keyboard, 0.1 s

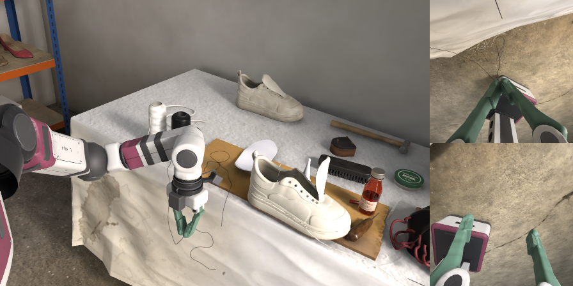R 115 726 189, 0 100 0, 13 0 -99, 100. L -31 671 713, 0 100 -6, 81 -3 -59, 0. Camera 1262, 3 52 86, 100 -6 0

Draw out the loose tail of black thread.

L> a7 r6 w7 k1 q1 z40
